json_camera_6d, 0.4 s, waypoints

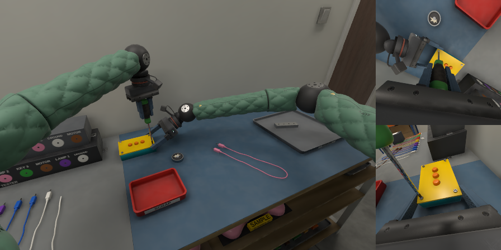R -167 69 789, -79 61 -4, -39 -45 81, 100. L -164 -44 687, 4 86 51, -76 36 -55, 29. Base. Camera 487, -4 -86 -51
{"right": {"position": [-0.167, 0.069, 0.789], "rotation": [-0.470, -0.657, -0.590, -0.388, -0.447, 0.806], "gripper": 0.100}, "left": {"position": [-0.164, -0.044, 0.687], "rotation": [0.652, 0.367, -0.663, -0.757, 0.357, -0.547], "gripper": 0.029}, "base": [0.000, 0.000, 0.000]}

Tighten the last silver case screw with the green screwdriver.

{"right": {"position": [-0.167, 0.069, 0.788], "rotation": [-0.469, -0.657, -0.590, -0.388, -0.447, 0.806], "gripper": 0.088}, "left": {"position": [-0.172, -0.055, 0.675], "rotation": [0.991, 0.037, -0.131, -0.131, 0.506, -0.852], "gripper": 0.010}, "base": [0.000, 0.000, 0.000]}
